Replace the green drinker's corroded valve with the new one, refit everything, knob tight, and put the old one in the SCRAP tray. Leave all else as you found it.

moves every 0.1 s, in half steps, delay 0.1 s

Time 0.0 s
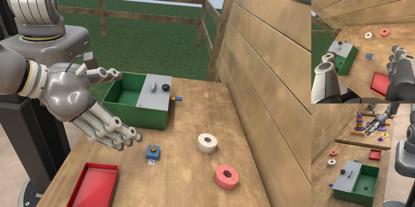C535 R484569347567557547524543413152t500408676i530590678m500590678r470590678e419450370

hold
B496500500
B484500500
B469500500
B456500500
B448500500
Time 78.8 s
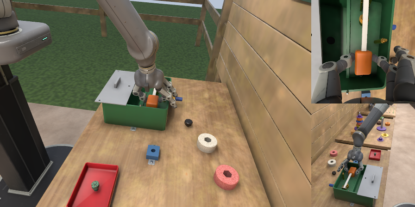C535 R505616426516594530598488488043t500466676i530595676m500532678r470595676e433475390

Rt500497500m500503500
R500500500t500496500m500504500
Rt500493500i500514492m500506500r500514493
Ri500522487r500520489
Ri500523486m500505500r500517490
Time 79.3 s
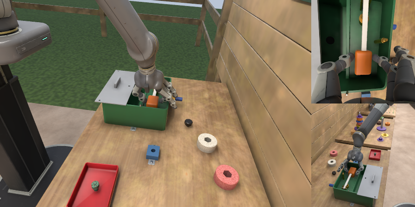C535 R505617426516594530598487488052t500461676i530597675m500537678r470597675e434475390

Ri500516489m500505500r500515489
Ri500509492m500505500r500512491
Ri500505495m500506500
R501496499i500504497r500506496
R501480499i500503497m500507500
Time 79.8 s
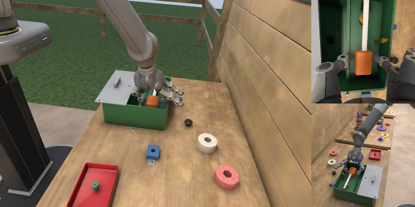C535 R505617426516594530598487488057t500457676i530620661m500538678r470622659e434475390

R503458500i500505496r500501499
R501440501
R497434500t500504500m500496500
R491442503t500512500m500489500
R483456508m500488500
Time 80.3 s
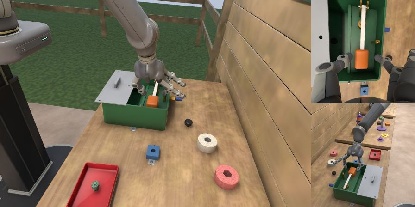C535 R505605426516594530598487488063t500458676i530625657m500544678r470622659e428468392

R466474516t500512500m500488500
R446484524501500501500t500505500m500488500
R426486532t500505500m500495500
R416484536t500504500m500495500
R414484537500500503500t500502500
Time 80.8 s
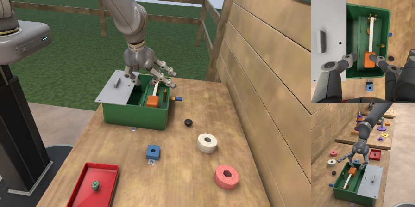C535 R493597431516594531598487488033t500470676i530625657m500527678r470622660e419458394

R420486535t500507498i500496503m500489497r500500499
R430488531t500502500i500499500m500498500r500503497
R438490525t500506499i500496503m500492498r500501499
R449490521t500498501i500503498m500504502r500505496
R457492519
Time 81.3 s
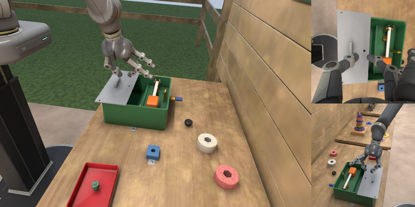C535 R472594440515594530599488488022t500476675i530622659m500521677r470620661e407448400

R467494515r500505496
R479496509501500501500
R489498505
hold
R500500500r500502498
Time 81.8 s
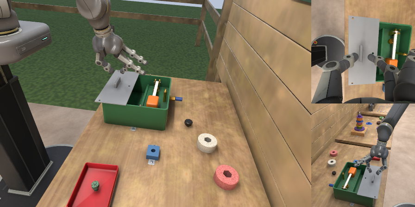C535 R464592444515594531599489488026t500474676i530624657m500524678r470623658e403445402

hold
hold
R501520501501500501500
R501540501t500503500m500497500r500502498
R501548501t500503499m500494498r500501499
R500542500t500503500m500496500r500502498
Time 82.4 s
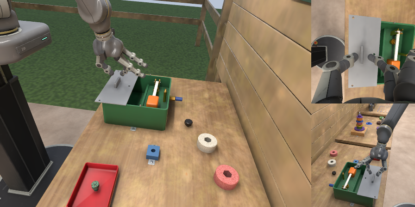C535 R464597444514594531599490488026t500474676i530624657m500524678r470623659e407448400

R497534500t500504500m500495500
R499524499
R500512500t500504500m500495500
Rt500504500m500495500
Rt500504500m500495500
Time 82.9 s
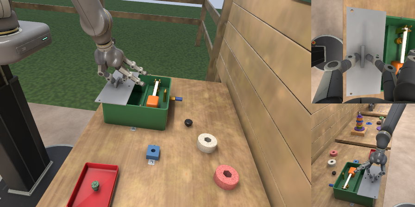C535 R464605444514594531599490488015t500479676i530624657m500517678r470622660e414453397

Rt500504500
Rt500499500m500499499
Rt500506498i500498501m500488495r500501499
R500498500t500513495i500495505m500479490r500497502
R500486500t500515494i500491507m500476489r500493505
R503470500t500515494i500491507m500478490r500492506
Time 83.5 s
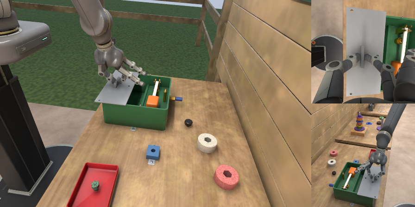C535 R464605444514594531599490488007t500482676i530621661m500512678r470620661e414453398

R513466499t500514494i500492506m500479490r500495504
R528470495t500513494i500492505m500481491r500498501
R548484493t500512495i500492505m500482492
R565496490i500493504
R578502489i500492504r500502498
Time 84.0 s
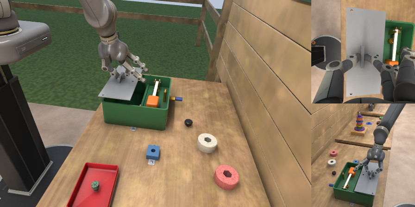C535 R470598443514594531599490487006t500483675i530608670m500512678r470606672e411450400

R584502490i500493504m500482492
R581502489500500500500i500494503e540530493
R572502489i500494503m500483492
R564500492
R555500494
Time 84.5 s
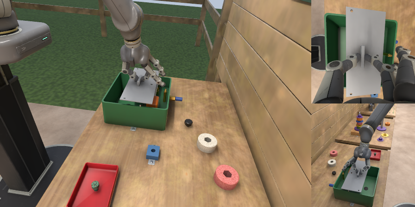C535 R492599440513594532599491488006t500483675i530598675m500512678r470602674e422458398

R545500496
R538500494
R528500495
R521498496
hold
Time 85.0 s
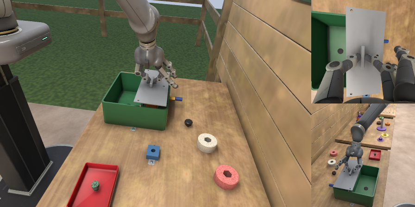C535 R504599439513594531599491488006t500483675i530596676m500512678r470602674e428464399

hold
hold
R501508499502502496500
R501518499500504494500
R499520499
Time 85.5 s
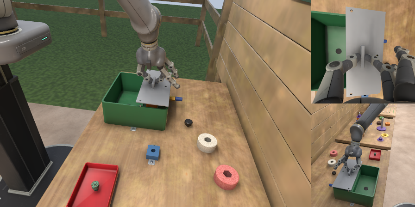C535 R505600439515594532599489487006t500483675i530596676m500512678r470602674e429464398

R499518501t500508497i500499500m500487495r500505497
R499514501501500499500t500503499m500496498r500502499
R500510500t500499500i500501500m500501500r500501500
Rt500498500i500501500m500502500
R500500500t500497500m500503500
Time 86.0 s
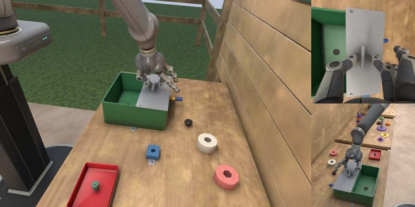C535 R505605439516593532598488486008t500482676i530595676m500514678r470603673e430467397

Rt500496500m500503500r500498501
Rt500492500i500514492m500509500r500511493
Rt500494500i500517490r500516489
Rt500496500i500516490r500516489
Ri500516489r500512491
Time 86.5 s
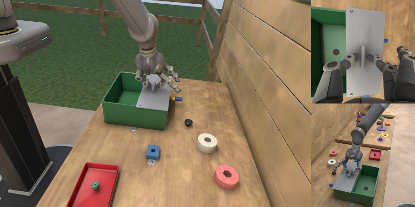C535 R505605439517593532598487486023t500475676i530606671m500521678r470610669e430467397

Ri500513490r500506495
Ri500510492r500505495
R500494500500498500500r500504496
R500474500i500504496
R501454499497496500500t500495500m500505500r500503498
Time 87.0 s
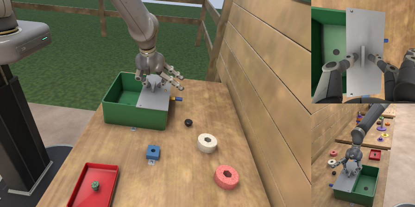C535 R505604439516593532598487486027t500474676i530621660m500524678r470622659e430467397

R503446497493486498500t500491500i500504496m500509500
R511448495489478497500i500505496
R530466485487474498500
R549486473487470498500i500503497
R569502459484462498500
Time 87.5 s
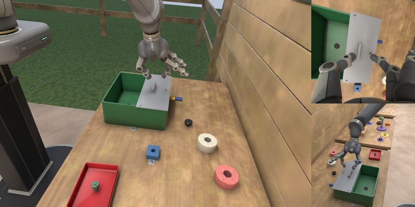C535 R508592437514595527599485502043t500466676i530624657m500532678r470625657e426461401

R585510450482456498500
R592530449480448497500
R588554450479446498500
R572572457480450499500
R557576468483454500500
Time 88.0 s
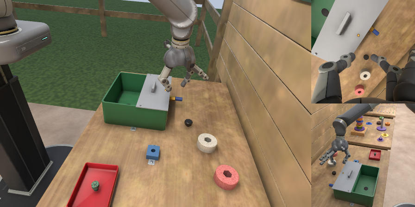C535 R530598424505599515587488547044t500465676i530625657m500533678r470625657e442480402

R546572476486460500500
R539564480487466501500
R532554481489472500500
R526542487490478498500
R519530491493484498500
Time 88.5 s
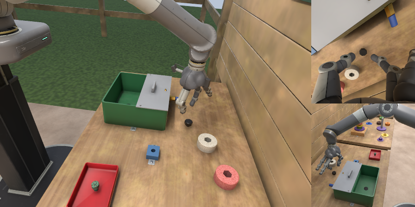C535 R543617416500600504565497576044t500465676i530625657m500533678r470625657e454504407

R513522493496488498500
R506512494
R501504499
hold
R500498500500500500500
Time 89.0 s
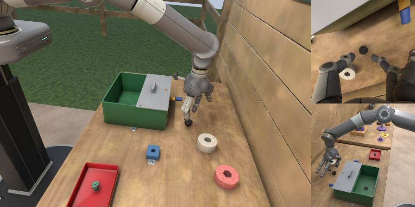C535 R546622414500600500557500582044t500465676i530625657m500533678r470625657e456511409

hold
R500500500
hold
hold
R500520500500498500500
R501540501t500501500m500498500
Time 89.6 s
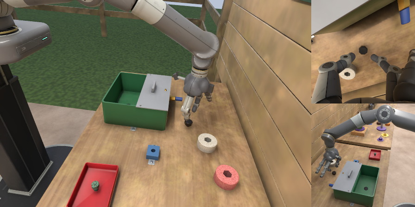C535 R546622414500600500557500582044t500465676i530625657m500533678r470625657e457511409

R501548501500498500500t500504499i500497503m500494498r500498502
R501542501t500503500i500500501m500496500r500500499
R500532500t500505500m500495500
R500524500m500497501r500501499
R500514500500498500500t500504500m500495500
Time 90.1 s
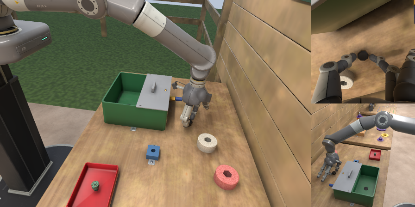C535 R546633414500600500556500583036t500469676i530624658m500528678r470621660e458519410

Rt500505500m500495500
Rr500503497
Rt500503499m500494498
Rt500509497i500498502m500483494r500498501
Rt500515494i500493506m500474489r500495504
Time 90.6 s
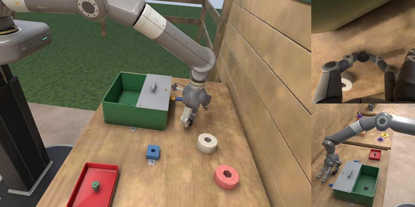C535 R546634415500600500555500583029t500472676i530623658m500525678r470622660e458521411

R500496500t500514495i500490508m500478491r500492506
R500482500500498500500i500490508m500479492r500494505
R500464500500494500500t500513496i500492506r500496503
R499440499500482500500i500493505r500498501
R497422500500470500500i500496503
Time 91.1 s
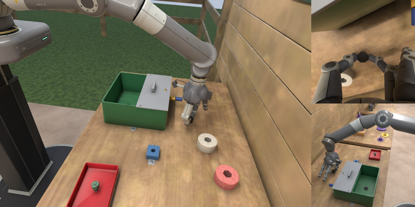C535 R546629414500600500552500586027t500473675i530612668m500523678r470610669e458517410

R500400500500462500500e486440488
R500386500500454500500r500496502e483436491
R500380500499450501500r500494503e480438494
R499378501499450501500
R499378501501450501500i500499500r500494503
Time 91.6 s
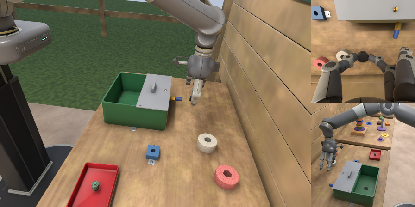C535 R546599415501600500513500599027t500473675i530609670m500523678r470604672e453500407

R496380501501448501500r500494503
R484394512499448501500
R471412528499446501500i500495503r500495502
R449436545500446503500i500493504
R433460558500448503500
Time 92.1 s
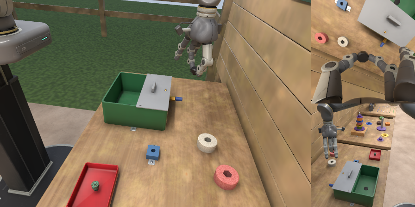C535 R541571419501600500463500593027t500473675i530605671m500523678r470596676e446483408

R425488566500448500500
R420512570501446501500i500497501r500499500
R433538558500448503500
R452556543501450501500i500497501
R472566526501456501500i500496501e508518482
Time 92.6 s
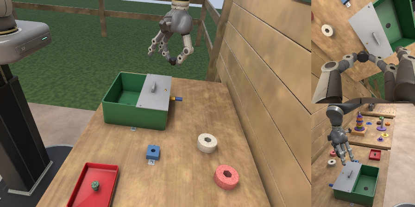C535 R522573435500600499422501563027t500473675i530598675m500523678r470594676e435468407

R486568511501464501500
R494560506500472500500
R499550501500478500500
R500538500500484500500
R501526499501490499500
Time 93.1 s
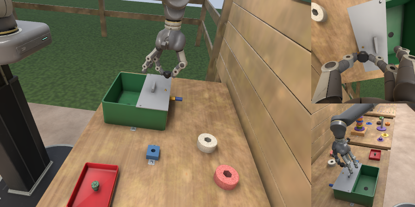C535 R519590438500600500407500537027t500473675i530595676m500523678r470594676e439474404

R499514499
hold
R500498500500500500500
hold
hold
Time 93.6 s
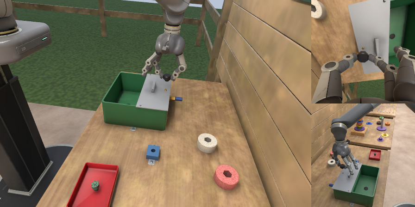C535 R519592438500600500406500534027t500473675i530595676m500523678r470594676e440476403

hold
R499512499
R499524499
R497530500
R497528500
R497524500
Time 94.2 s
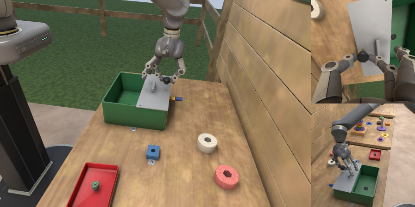C535 R519597438500600500406500534027t500473675i530595676m500523678r470594676e441478403

R500520500
R500518500
R500516500
R499514501
R500510500
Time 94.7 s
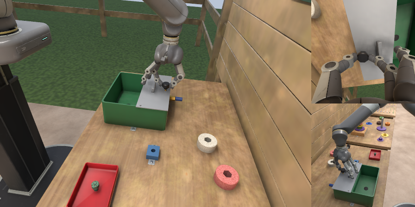C535 R519602438500600500406500534027t500473675i530595676m500523678r470594676e443481403

hold
hold
R497502500500544500500e499478540
R499502499500590500500e500470561
R499500499499606501500
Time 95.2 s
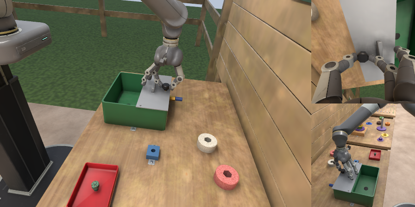C535 R519604438500600501411500546027t500473675i530595676m500523677r470594676e443479406

R499500499501606501500
R499500499500606500500
R499500499500608500500
R497502500500608500500
R497500500501610501500
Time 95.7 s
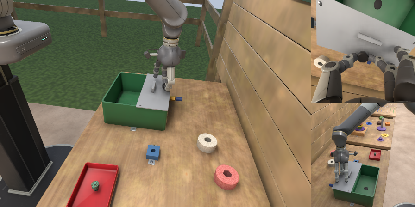C535 R519604438500600500492500600027t500473675i530595676m500523678r470594676e443475416

R497500500501610501500
R497500500500610500500
R496500498500612500500i500500501m500480493
R497500500501612501500
R497500500501612501500
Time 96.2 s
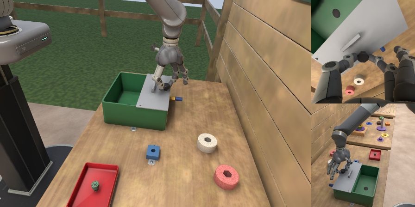C535 R519604438501600500583499556027t500473675i530595676m500524678r470594676e442473426

R497500500501614501500
R496500501500616500500
R496500501499616501500t500512496m500480493
R499500501501616501500m500481493
R499502501501616501500
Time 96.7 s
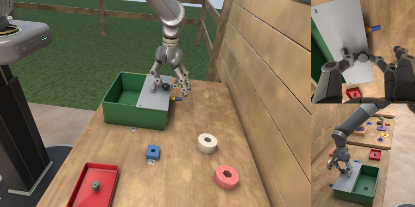C535 R519604438501600500588500453027t500473675i530595677m500524678r470594676e442472437

R499500501500618500500
R499500501500616500500
R499502501501614501500
R499502501501614501500
R499500501500616500500
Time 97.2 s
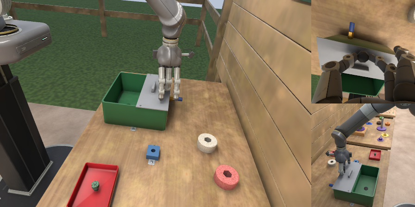C535 R519604438500600500496500400027t500473675i530595677m500524678r470594676e441474449

R499500501500616500500
R500502500500614500500
R500500500500614500500
R500500500500614500500t500509498m500486496
R500502500501614501500t500503499m500496499
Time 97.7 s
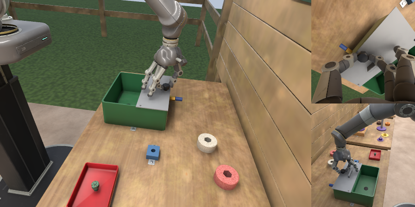C535 R519604438500600500409500459027t500473675i530595677m500524678r470594676e440480462

R500500500500604500500t500499500m500501500
R500500500500562500500t500498500m500502500
Rt500497500m500503500
Rt500496500i500502499m500505500r500502499
Rt500493500i500515491m500507500r500514493
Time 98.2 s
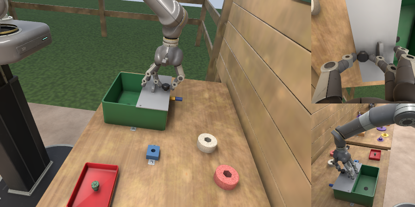C535 R519604438500600500405500530032t500470676i530595677m500526678r470594676e440485470

Rt500496500i500521488r500517491
Ri500520487r500521488
R499500499500490500500i500516489r500515490
R499498499500448500500i500510492r500513490
R501496499497408500500i500507494m500502500r500508493
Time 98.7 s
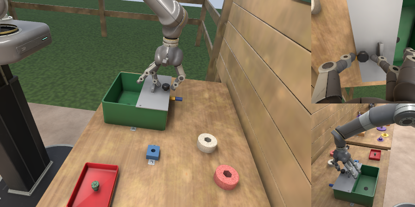C535 R519604438500600500403500526043t500465676i530617663m500532678r470616664e440485470

R501496499499394499500i500503497
R501494499500390500500i500501499r500503498
R501496499500390500500i500504496
R500498500500390500500m500499500
R499500501500392500500
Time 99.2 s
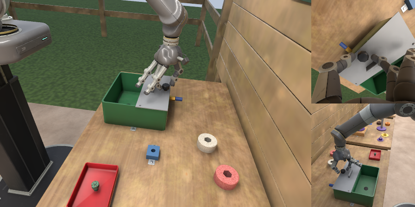C535 R519603438500600499425500434045t500465676i530621660m500534678r470625657e440478459

R500498500500392500500i500503497
R500500500500392500500
R500500500501390501500
R500500500501390501500
R501500499500392500500i500503497
